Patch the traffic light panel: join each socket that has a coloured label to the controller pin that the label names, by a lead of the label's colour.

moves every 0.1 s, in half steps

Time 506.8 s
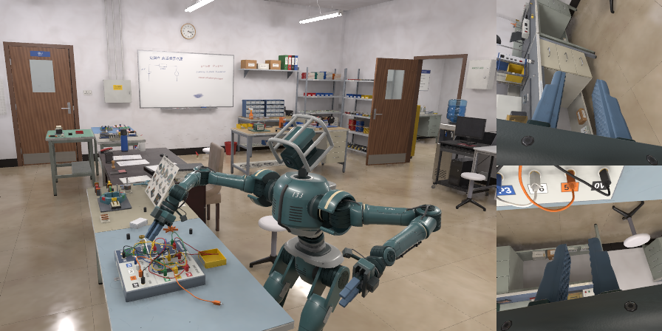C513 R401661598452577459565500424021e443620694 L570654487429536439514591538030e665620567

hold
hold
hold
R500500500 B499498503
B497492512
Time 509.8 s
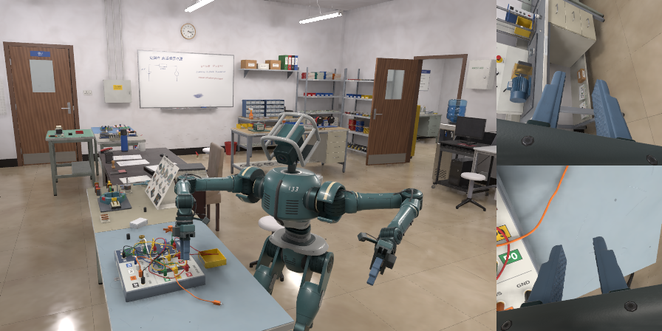C513 R442670572504593464545466417030e429623666 L600654516447536423504591540030e672620619

R566516482518530448500
R566518482518530448500
R566524482519530450500
R566528482519530450500
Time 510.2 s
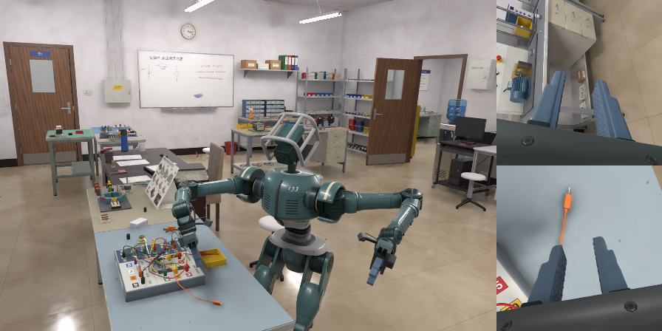C513 R458675568536590474508469405030e432629658 L600654516447536423504591540030e672620619

R562538484521530451500e515536475
R556550484522530452500
R546566486522528455500
R541578489521524457500
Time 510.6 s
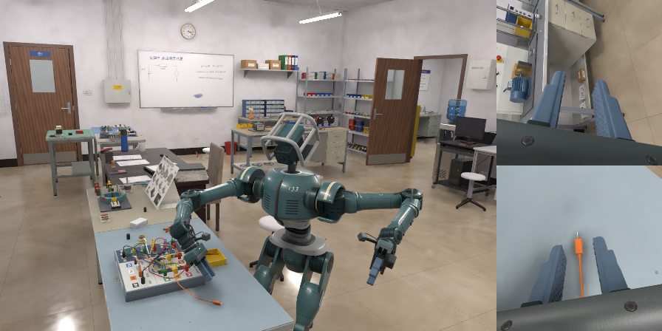C513 R470687565560577478479488403030e436639653 L600654516447536423504591540030e672620619

R531582490519518465500
R524578492513514477500
R517560494505508488500
R508542497
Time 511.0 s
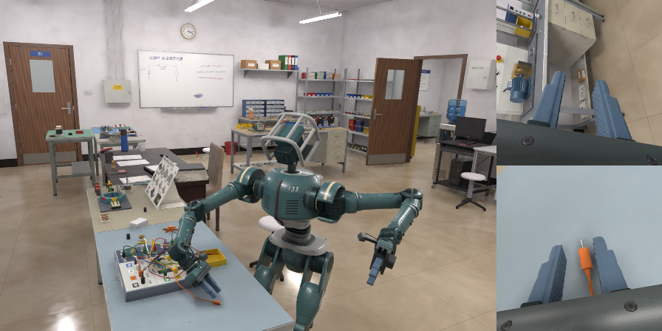C513 R474702563569569478470500405030e441650649 L600654516447536423504591540030e672620619

R504520498
hold
R500500500
hold
R497502500
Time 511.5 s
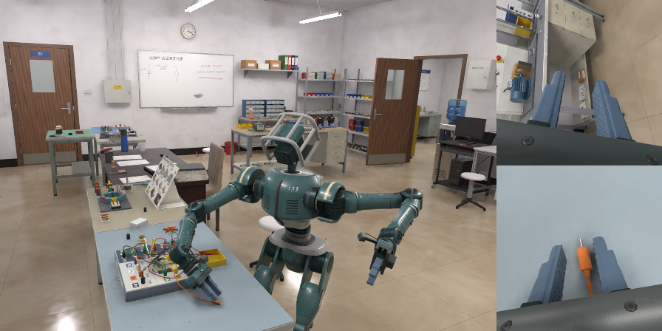C513 R475704563569569478470500405030e442652649 L600654516447536423504591540030e672620619

R497506500500500497500
R497512500498498493500
R499514499497498492500
R499514499498498493500
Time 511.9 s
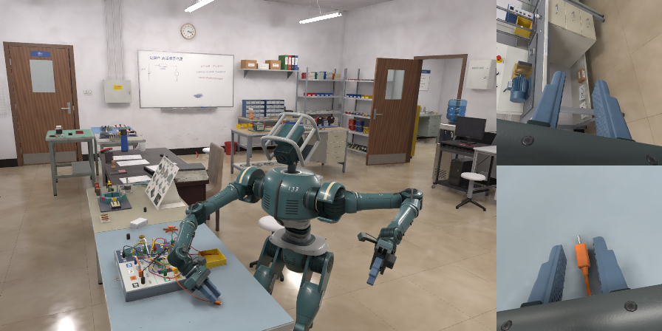C513 R474706563572566478471500404030e443654648 L600654516447536423504591540030e672620619

R499516499498500496500
R499516499
R500516500
R500514500
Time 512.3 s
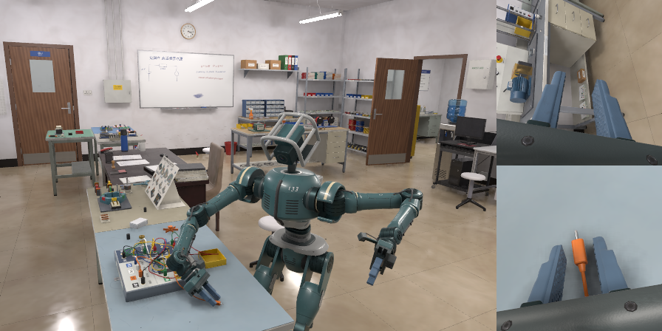C513 R474709563573564477471500404030e445656648 L600654516447536423504591540030e672620619

hold
hold
hold
R500504500500500500470
hold
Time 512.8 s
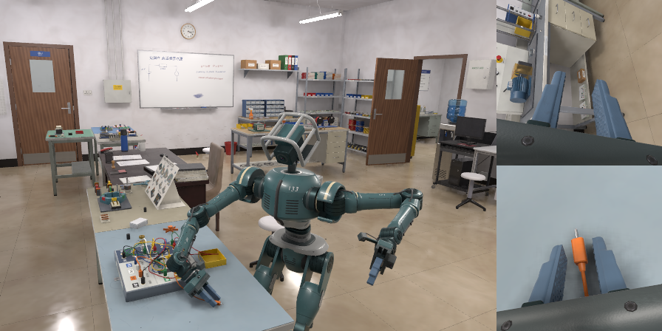C513 R474710564574564478471500404024e445656648 L600654516447536423504591540030e672620619

hold
hold
hold
hold
R499500499
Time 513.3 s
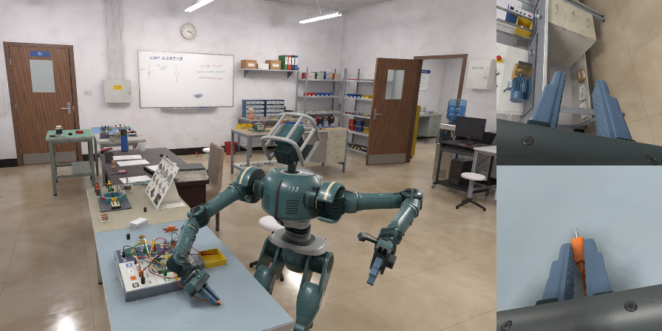C513 R474710563574564478471500404012e445656647 L600654516447536423504592540030e672620619

R499482499
R499456501501502501500
R493426505508510497500
R486410509517520494500
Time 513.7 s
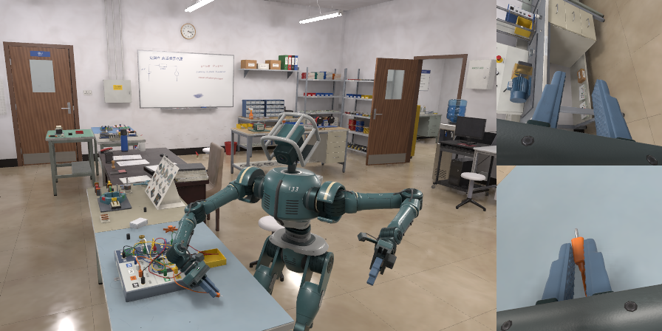C513 R473699564573564476466504406012e442652650 L600654516447536423504591540030e672620619

R479406514524530492500
R477410519526534489500e462448538
R474416519529538486500
R474422519531540485500
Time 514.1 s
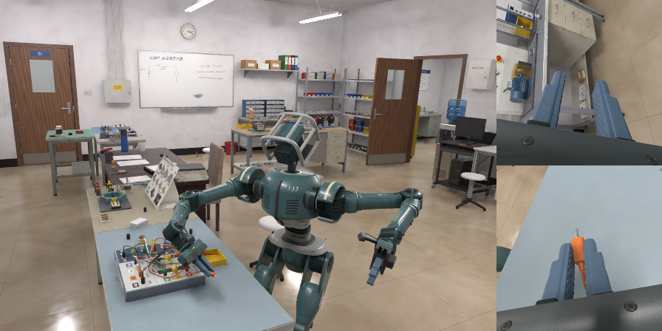C513 R468680567571564470443525422012e434642658 L600654516447536423504591540030e672620619

R474428519531540485500
R471432519531540485500
R465438523531542485500
R461444527532544483500
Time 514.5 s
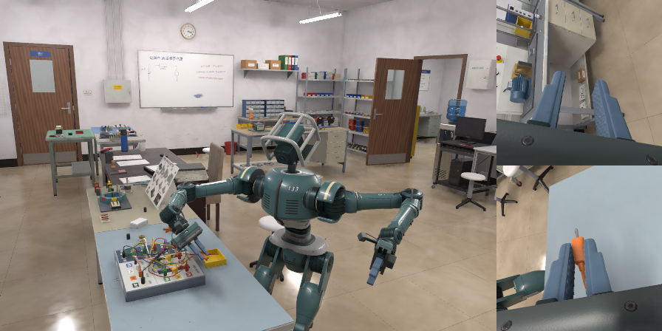C513 R461666572567564462427547450012e429633666 L600654516447536423504591540030e672620619

R456452530532546483500
R452458532532546483500
R450468533532546480500
R448476536530546479500
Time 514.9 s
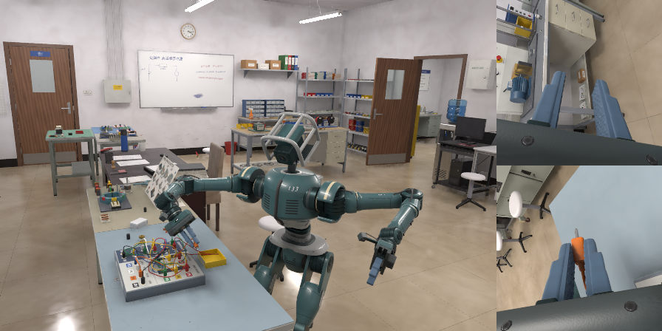C513 R450657579561565455424565490012e426627677 L600654516447536423504591540030e672620619

R446486537530546479500
R446490537530548479500
R445496536529548478500e496482548
R443502537529548478500
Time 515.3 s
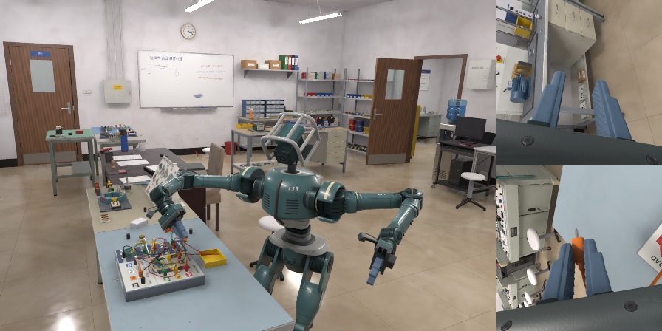C513 R438656587555566448439574530012e424624687 L600654516447536423504591540030e672620619

R443504537527550476500
R446508537527550476500
R446510537527550476500
R446510535525550476500
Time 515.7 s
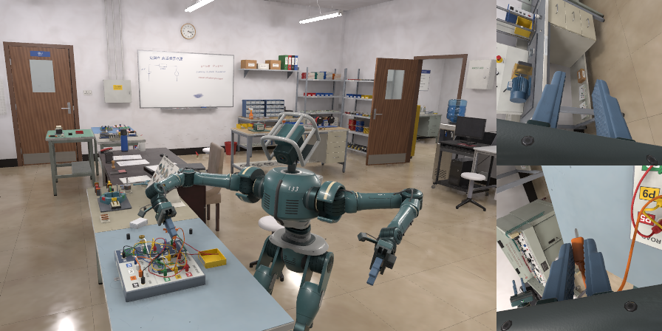C513 R427657595546568443470572562012e424623697 L600654516447536423504591540030e672620619

R445510536523550475500
R446510537523550475500
R446510537520550475500
R445510536520552475500
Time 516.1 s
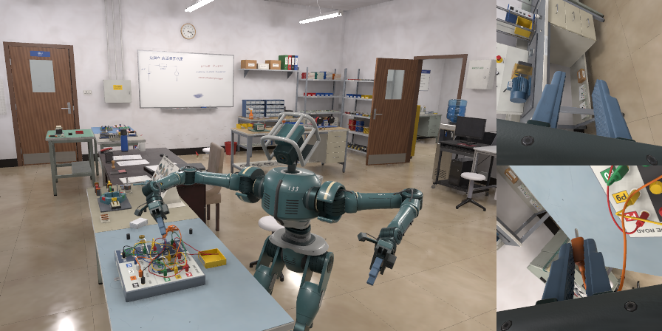C513 R415659603536570438509563577012e425623705 L600654516447536423504591540030e672620619

R443512537519552474500
R442512539519552474500
R441510540516552474500
R441510540516554474500
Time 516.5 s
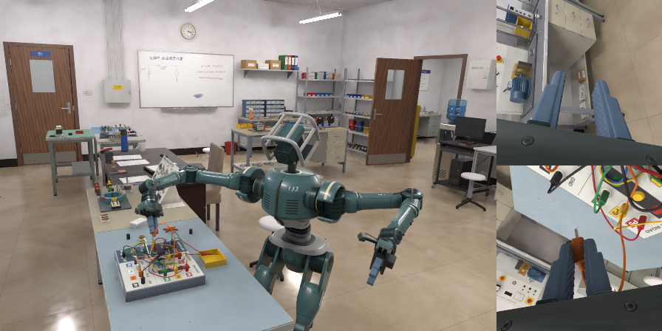C513 R402662611525572435550548572012e426623711 L600654516447536423504591540030e672620619

R439512542515554473500
R438512541513552474500
R432512544510554474500
R432514546510554474500
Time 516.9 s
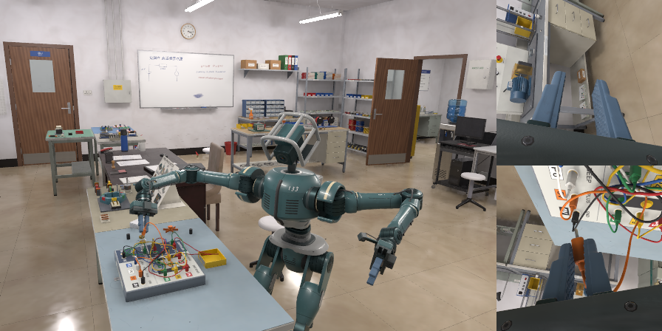C513 R389664620513574434582529549012e427624715 L600654516447536423504591540030e672620619

R427516549508554474500e506496514
R424516550505552474500
R421516552503550476500
R419526555505550477500
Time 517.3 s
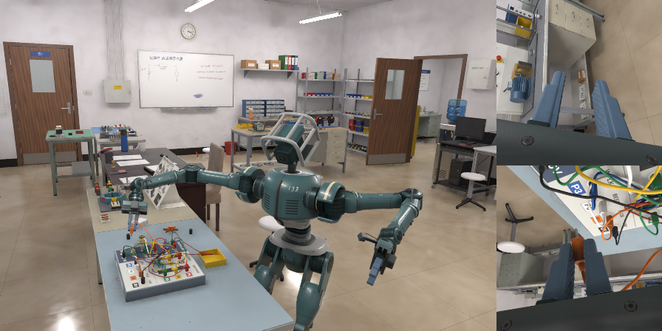C513 R372668631502575434598510514012e427624717 L600654516447536423504591540030e672620619

R420544554503546479500
R430564547502536483500
R452580532500522492500
R478584515
